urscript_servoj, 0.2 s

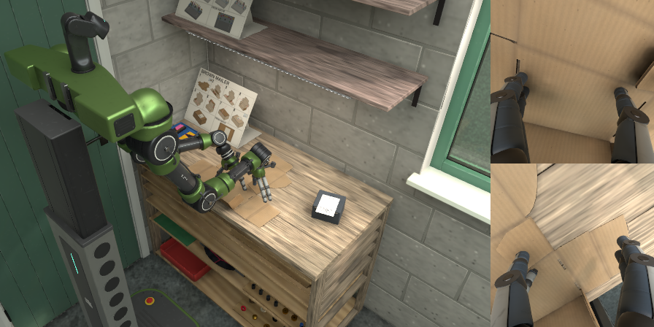R joints -1 20 75 24 -78 114, 623 -196 910, 0 -21 -98, -44 -88 19, 126, tips 0 -76 145, 12 74 147, -12 74 147. L joints -20 26 59 37 -67 112, 601 -32 877, 0 0 -100, 19 -98 0, 126, tips 0 75 146, 12 -74 147, -12 -74 147. Torso joints 741. Camera -544 -1165 2274, 58 53 -62, 67 -74 0
servoj([-0.0175, 0.3556, 1.3163, 0.4212, -1.3688, 1.9904]) # right
rq_move(0) # right
set_thumb([0.000, -0.076, 0.145]) # right
set_index([0.012, 0.074, 0.147]) # right
set_middle([-0.012, 0.074, 0.147]) # right
servoj([-0.3485, 0.4586, 1.0370, 0.6389, -1.1745, 1.9488]) # left
rq_move(0) # left
set_thumb([0.000, 0.075, 0.146]) # left
set_index([0.012, -0.074, 0.147]) # left
set_middle([-0.012, -0.074, 0.147]) # left
set_torso([0.741])

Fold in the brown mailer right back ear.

servoj([0.0399, 0.3570, 1.3948, 0.4328, -1.4659, 1.9718]) # right
servoj([-0.3464, 0.4593, 1.0137, 0.6502, -1.1651, 1.9296]) # left
rq_move(18) # left
set_thumb([0.000, 0.072, 0.147]) # left
set_index([0.012, -0.069, 0.149]) # left
set_middle([-0.012, -0.068, 0.149]) # left
